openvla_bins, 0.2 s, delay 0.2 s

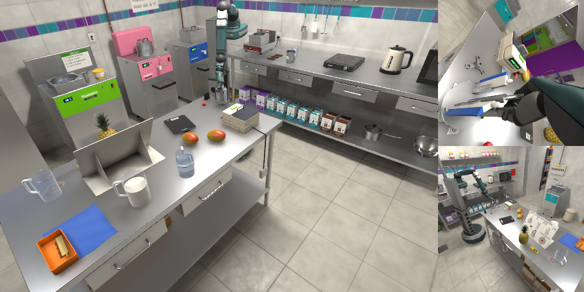R -12 -433 1940, -33 81 48, 24 57 -79, 3, tips 14 38 125, 20 55 126, 4 57 125. Base. Camera 1823, -5 -81 -59

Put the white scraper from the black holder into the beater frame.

128 128 128 128 128 128 71 129 122 127 128 135 128 128 135 128 128 128 128
